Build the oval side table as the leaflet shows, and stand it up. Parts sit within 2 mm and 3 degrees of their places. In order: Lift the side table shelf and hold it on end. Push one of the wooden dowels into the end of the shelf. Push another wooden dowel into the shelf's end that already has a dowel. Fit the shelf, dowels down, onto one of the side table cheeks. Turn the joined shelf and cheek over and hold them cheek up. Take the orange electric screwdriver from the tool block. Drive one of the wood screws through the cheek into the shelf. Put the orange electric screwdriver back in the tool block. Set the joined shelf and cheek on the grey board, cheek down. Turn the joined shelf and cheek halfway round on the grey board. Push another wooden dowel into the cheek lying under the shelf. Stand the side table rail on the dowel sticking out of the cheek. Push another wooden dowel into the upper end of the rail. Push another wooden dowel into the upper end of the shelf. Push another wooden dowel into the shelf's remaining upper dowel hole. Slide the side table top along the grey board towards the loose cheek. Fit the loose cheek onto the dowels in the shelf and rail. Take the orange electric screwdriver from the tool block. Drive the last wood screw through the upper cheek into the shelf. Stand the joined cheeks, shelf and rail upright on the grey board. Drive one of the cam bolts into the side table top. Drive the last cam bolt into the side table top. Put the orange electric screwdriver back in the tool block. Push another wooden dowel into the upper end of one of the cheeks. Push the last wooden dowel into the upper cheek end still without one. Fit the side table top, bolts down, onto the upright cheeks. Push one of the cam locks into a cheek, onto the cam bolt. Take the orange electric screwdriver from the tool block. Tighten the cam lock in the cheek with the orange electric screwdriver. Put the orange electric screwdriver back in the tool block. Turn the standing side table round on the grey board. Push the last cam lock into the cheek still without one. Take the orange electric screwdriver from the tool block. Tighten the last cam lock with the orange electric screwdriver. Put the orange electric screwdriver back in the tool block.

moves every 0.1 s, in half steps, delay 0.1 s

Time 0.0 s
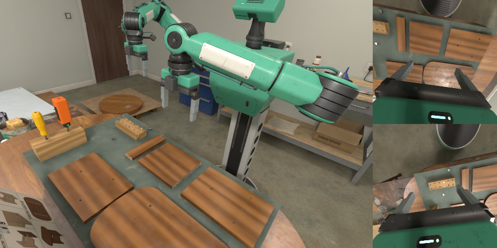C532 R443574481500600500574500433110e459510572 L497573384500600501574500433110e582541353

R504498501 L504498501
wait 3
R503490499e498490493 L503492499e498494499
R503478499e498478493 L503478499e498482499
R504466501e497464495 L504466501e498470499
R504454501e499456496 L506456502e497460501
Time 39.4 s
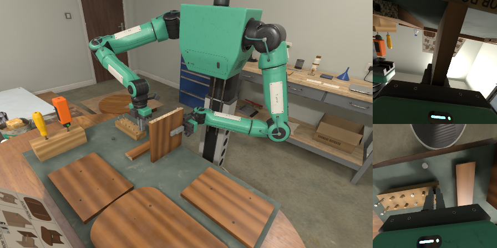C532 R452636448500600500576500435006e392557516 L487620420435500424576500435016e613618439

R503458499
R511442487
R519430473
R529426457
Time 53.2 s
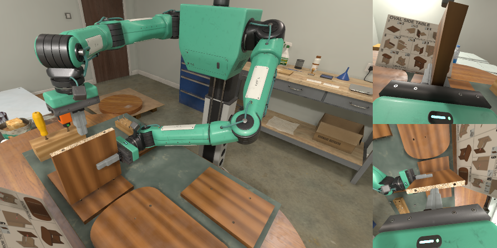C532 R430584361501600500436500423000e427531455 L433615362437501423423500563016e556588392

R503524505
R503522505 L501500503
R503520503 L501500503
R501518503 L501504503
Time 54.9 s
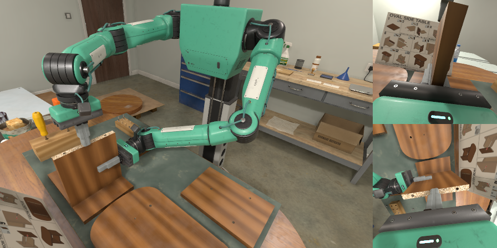C532 R431592361500600500436500423000e429535455 L433618363437501423423500563016e555589393

R476444534500480500500
R458446558498466499500
R445466575500456500500
R444484570501456498500
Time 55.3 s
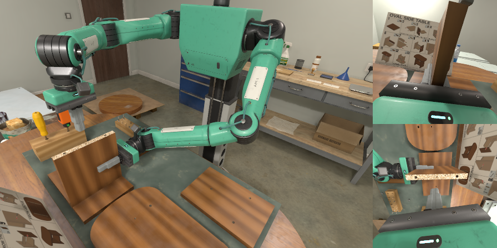C532 R422582372499600499456499410000e415531466 L433618363437501423423500563016e555589393

R457494556501464498510
R473498540500474500509 L502500501500500500500
R483498528500482500523
R488498517502488501500
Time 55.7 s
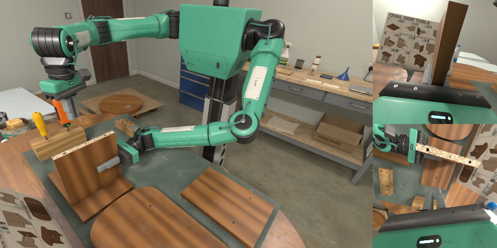C532 R414582381500600499477499403009e407531475 L433618363437501423423500563016e555589393

R489498513502492501500
R484498524500486500500
R473498540500476500500
R456496557500464500500
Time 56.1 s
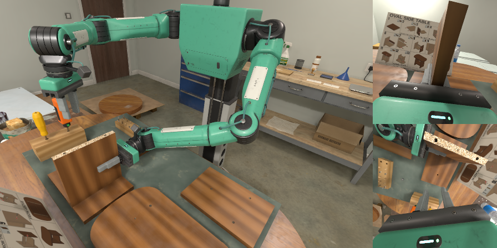C532 R410582386500600500489500401032e403531480 L433618363437501423423500563016e555589393

R441496572500454500500
R437498579500450500500
R443498574501452498500
R457498556501462498500
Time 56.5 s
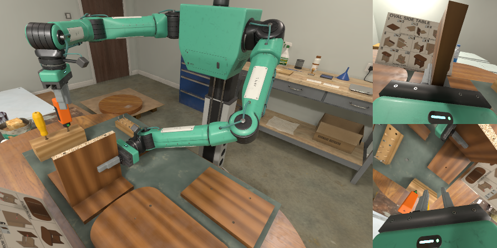C532 R396581402500600499525499403032e394531496 L433618363437501423423500563016e555589393

R474498536500474500524 L501496503
R484498522502486501500 L502480501e496488492
R491496516502492501521 L505460504503500503500e500484485
R490496518499490502500 L514446515513500519500
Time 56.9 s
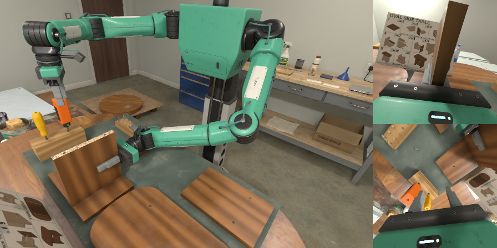C532 R391582408501600500538500408066e391530502 L433615363437503423423500563016e556587391

R488496525499484502500 L527448527524500535500
R474496542500474500500 L535462534531500541500
R461500555500464500500 L535468534532498544500
R450508564500458500500 L533476534532498544500
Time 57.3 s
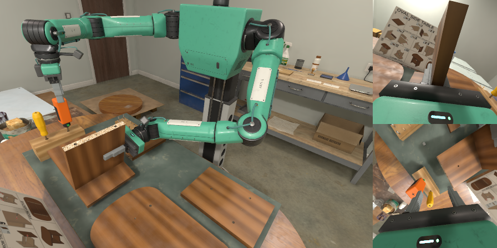C532 R383582418500600500559500419066e389530510 L440607371436503423429460558016e564591392

R449514568500458500500 L529478534530500543500
R460518554500466500500 L531480533530500543500e526524517
R476516534500476500500 L533480534532498544500e526524519
R491510516500488500500 L536484532534498544500
